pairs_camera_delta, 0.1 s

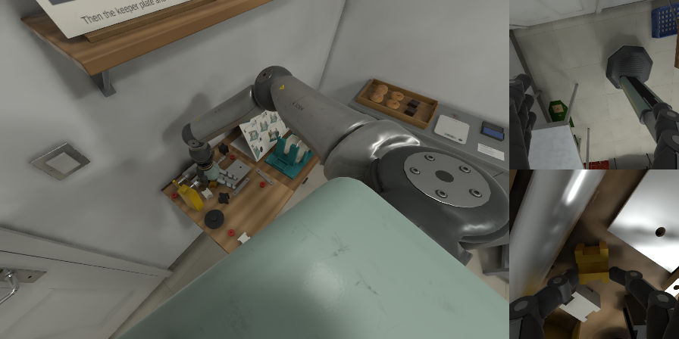R -189 64 829, -1 55 83, 100 2 -1, 30, tips 0 -25 145, 23 102 129, 0 23 147, -23 102 130. L -521 229 71, 1 55 84, 81 -50 31, 126, tips 0 76 145, 23 -74 147, 0 -74 147, -23 -74 147. Base. Head -36 56. Camera 764, 0 -55 -83

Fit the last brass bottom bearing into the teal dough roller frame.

R: position x=+0 y=+0 z=+0 grip=-17 thumb thumb_x=+0 thumb_y=+13 thumb_z=-5 index index_x=+0 index_y=-2 index_z=+3 middle middle_x=+0 middle_y=-19 middle_z=-8 ring ring_x=+0 ring_y=-2 ring_z=+1 | L: position x=+0 y=+0 z=+0 rotation rx=+0.0 ry=-0.1 rz=+0.1 | base forward=+0 left=+0 turn_left=+0.0 | head pan=+0.2 tilt=+0.0
